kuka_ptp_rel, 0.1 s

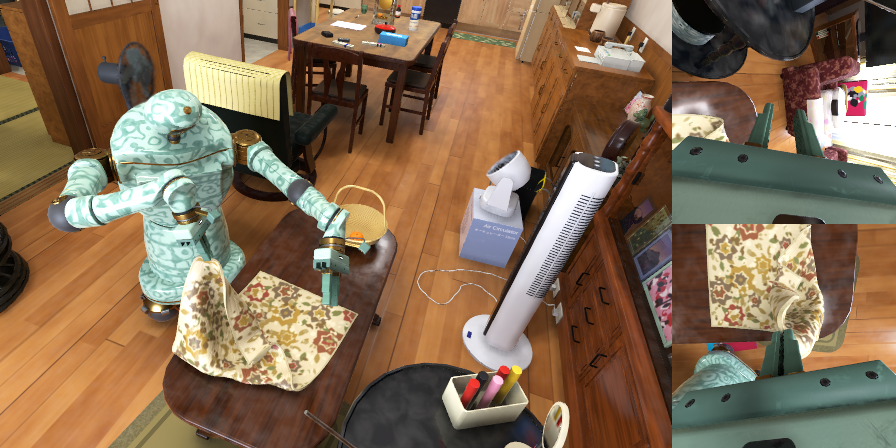R joints 128 14 -74 85 127 -114 54, 652 4 825, 19 21 -96, 82 -57 4, 3. L joints 111 21 -38 44 80 -71 -118, 924 248 834, 75 -34 -57, 23 -67 70, 27. Torso joints 13. Camera 1501 -81 1598, -69 38 -62, 42 90 9

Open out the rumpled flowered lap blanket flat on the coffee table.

R: PTP_REL {A1 -1.90, A2 -0.68, A3 -0.65, A4 -0.15, A5 -1.83, A6 0.98, A7 -0.79}
R: GRIP(0.0)
L: PTP_REL {A1 -1.54, A2 1.94, A3 -0.74, A4 3.14, A5 0.09, A6 -3.20, A7 2.85}
L: GRIP(53.4)
